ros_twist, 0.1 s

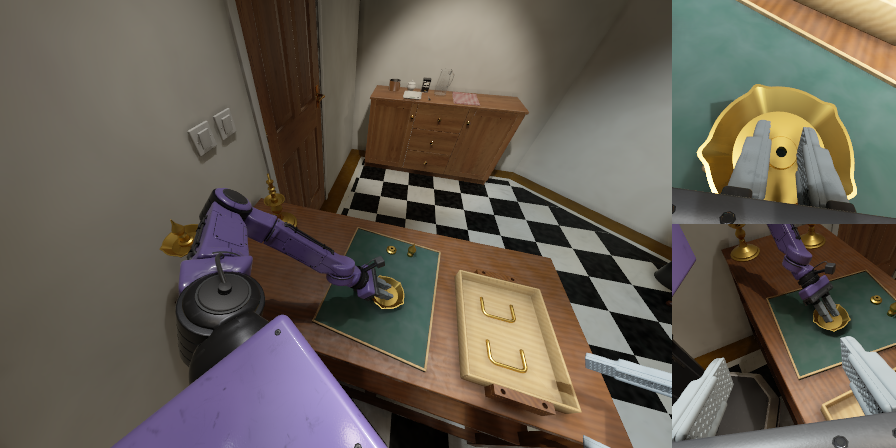R 374 -141 370, -13 83 -55, 97 21 8, 94. L 469 207 39, 57 -50 -66, -65 -76 1, 25. Base. Head 48 46. Camera 105 60 734, 46 51 -72, 74 -67 0

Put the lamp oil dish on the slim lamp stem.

right_twist: {linear: {x: 0.000, y: 0.000, z: 0.000}, angular: {x: 0.00, y: 0.00, z: 0.00}}
right_gripper: {position: 0.094}
left_twist: {linear: {x: 0.008, y: 0.067, z: 0.146}, angular: {x: 0.02, y: 0.37, z: 0.51}}
left_gripper: {position: 0.000}
cmd_vel: {linear: {x: 0.000, y: 0.000}, angular: {z: 0.00}}
head: {pan: 0.00, tilt: 0.00}
